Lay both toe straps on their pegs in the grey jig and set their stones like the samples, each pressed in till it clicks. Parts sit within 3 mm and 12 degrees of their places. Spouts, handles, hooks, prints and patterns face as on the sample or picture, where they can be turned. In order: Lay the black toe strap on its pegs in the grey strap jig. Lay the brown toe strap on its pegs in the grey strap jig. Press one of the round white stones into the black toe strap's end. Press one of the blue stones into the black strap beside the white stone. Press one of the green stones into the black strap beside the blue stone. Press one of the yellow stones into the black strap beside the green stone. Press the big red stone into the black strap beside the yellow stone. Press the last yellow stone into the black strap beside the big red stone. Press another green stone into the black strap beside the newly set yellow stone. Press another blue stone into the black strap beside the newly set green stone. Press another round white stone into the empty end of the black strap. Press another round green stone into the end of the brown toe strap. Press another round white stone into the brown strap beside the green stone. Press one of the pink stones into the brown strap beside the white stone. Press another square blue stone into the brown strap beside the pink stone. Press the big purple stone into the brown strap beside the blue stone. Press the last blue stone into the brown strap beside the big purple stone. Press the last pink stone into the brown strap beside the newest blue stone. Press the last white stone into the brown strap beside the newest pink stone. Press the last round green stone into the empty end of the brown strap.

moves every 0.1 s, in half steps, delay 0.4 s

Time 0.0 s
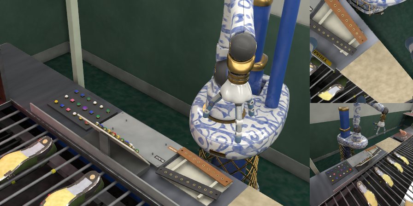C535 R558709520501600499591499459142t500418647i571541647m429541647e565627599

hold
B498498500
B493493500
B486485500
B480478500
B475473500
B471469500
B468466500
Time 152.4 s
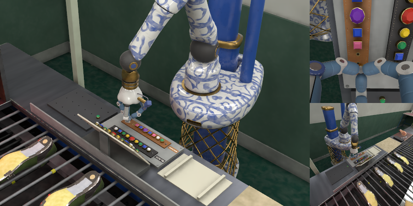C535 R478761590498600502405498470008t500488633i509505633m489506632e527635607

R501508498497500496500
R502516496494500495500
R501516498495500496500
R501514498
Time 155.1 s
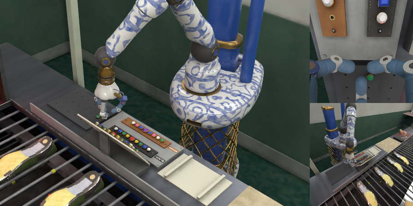C535 R453761598499600502405500470021t500481633i516509632m484509632e511642605

hold
hold
R501518498
R501536498
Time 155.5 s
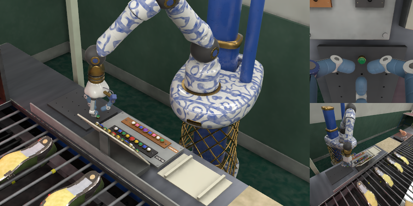C535 R445761601497600503405498470021t500481633i516509632m484509632e507645605

R503534499e485518484
R502522501
hold
R500504500
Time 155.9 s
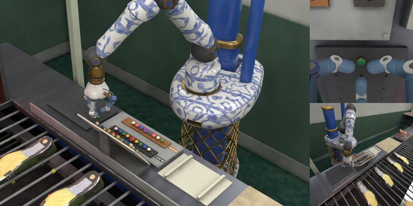C535 R445764601496600503405497469021t500481633i516509632m484509632e507645604

hold
hold
Rt500504500i498499501m502499501
Rt500506500i496498501m504498501
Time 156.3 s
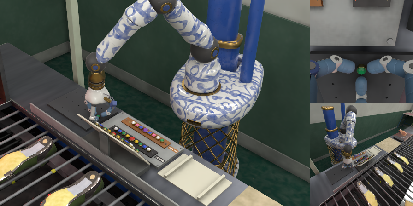C535 R445768601496600503405497470021t500481633i516509632m484509632e504648602

Rm504498500
Rt500505500i495497500m505497500
Rt500504500i495497500m505497500
Rt500505500i495497500m505497500
Rt500502498i496498497m503498497
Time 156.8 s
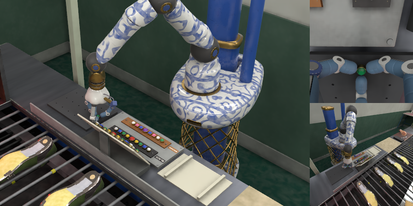C535 R445768601496600503405497470016t500485633i514508633m486508633e504648602

Rt500505495i492495492m508495492
Rt500508492i487492488m513493488
Rt500509493
R500498500
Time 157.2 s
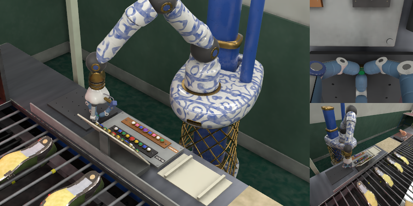C535 R445768601496600503405497470009t500488634i511507634m489506634e504648602

R500486500
R500474500
R512468497
R530470492m511493491
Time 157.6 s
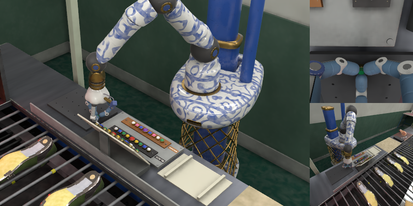C535 R445768601496600503405497470009t500488632i511506633m490506632e504648602

R551474487499500497500
R566482483
R578490480
R586496477
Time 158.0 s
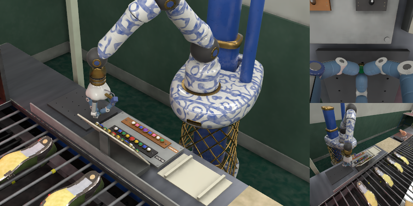C535 R447762600496600503405497470008t500488633i511506633m490506632e507645603

R581504479499500497500
R568508484
R548508488499500497500
R530506492
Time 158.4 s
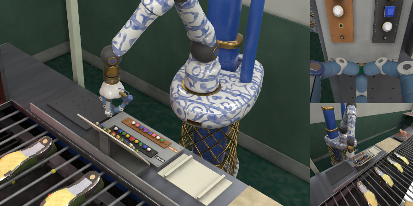C535 R462759596497600503405498470008t500488633i511506633m490506632e517639605

R512504497
R503502499t500510492m510493492
hold
R500500500498500499500
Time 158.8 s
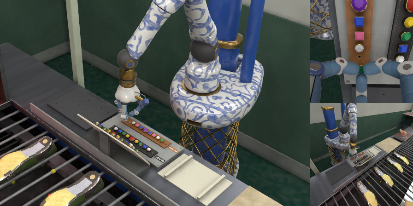C535 R475761593498600502405499470008t500488633i511506633m490506632e525636607

hold
hold
R500508500497500496500
R501516498493500492500
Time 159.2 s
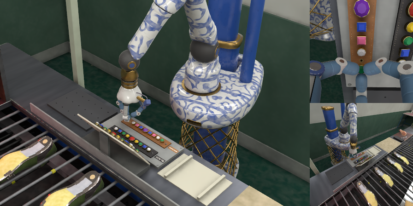C535 R476761593498600502405499470008t500488633i510506633m490506632e525636607

R501516498495500493500i488491489
R500514500
R500518500
R500520500
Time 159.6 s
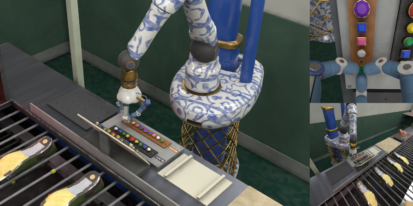C535 R476763592500600500405500470008t500488633i510506633m490506632e524636607

R500516500
Ri488491490m510493494
Rt500510494i487493490m512493492
hold
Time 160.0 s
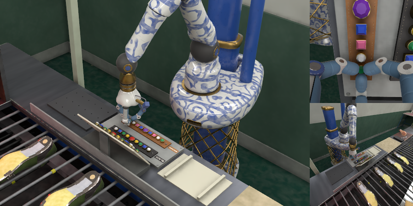C535 R476766592502600498405502470008t500487632i511506632m490506631e520638606

R502510501t500508496i490495494m509495495
R502504501t500503499i496498498m503498498
R500496500t500499500i501500500m499500500
R500486500t500498500
R500474500t500497500i502501500m498501500
R500460500t500494500i506504500m495503501
R500448500t500489501i510506501m490506502
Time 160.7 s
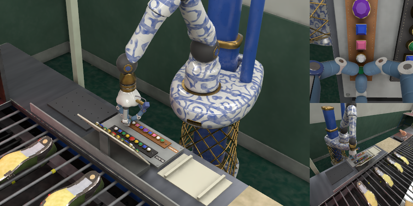C535 R476766592502600498405502470009t500487632i511506632m490506631e520638606

R508426502t500486502i513508501m486508502
R518410504m489507501
R525418508i507504500
R525438508t500498499
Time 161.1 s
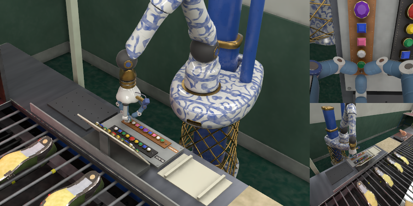C535 R476761592503600498405502470014t500484632i513507632m488506631e523635609

R520460505
R513476502
R506488501
hold
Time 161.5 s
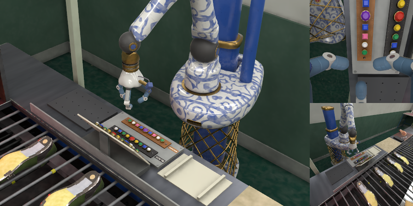C535 R480744593502600497405501470042t500470634i525514633m475514633e534629622

R500500500
hold
hold
hold
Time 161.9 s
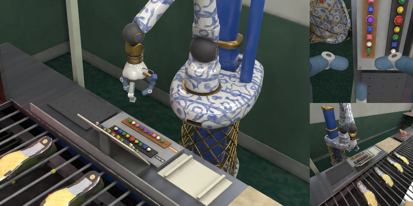C535 R483738594503600498405502470044t500470633i527515633m474515632e538628629

hold
hold
hold
hold
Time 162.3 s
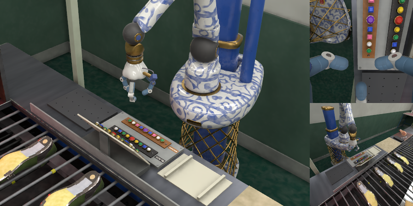C535 R483738594503600498405502470044t500470633i527515633m474515632e538628628

hold
hold
hold
hold
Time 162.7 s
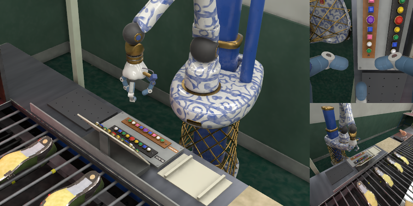C535 R483738594503600498405502470044t500470633i527515633m474515632e538628628

hold
hold
hold
hold
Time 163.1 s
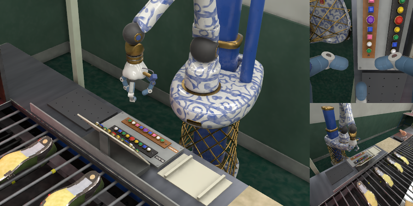C535 R483738594503600498405502470044t500470633i527515633m474515632e538628628

done
